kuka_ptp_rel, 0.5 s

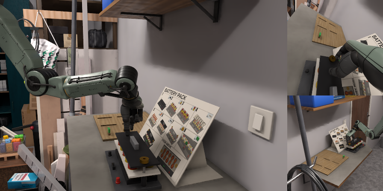R joints 75 31 71 38 -102 -87, 339 -506 118, 0 0 -100, 94 34 0, 26, tips 20 27 149, 19 90 150, 8 53 90, -13 49 80. Torso joints 790. Base. Camera -422 -1006 453, 85 49 -20, 50 -87 2

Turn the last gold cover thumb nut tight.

PTP_REL {A1 2.84, A2 -1.38, A3 2.23, A4 0.05, A5 -3.19, A6 -2.27}
GRIP(23.5)
SET_index({index_x 1.9, index_y -6.3, index_z -0.4})
SET_base({forward 0.3, left 0.0, turn_left -0.05})
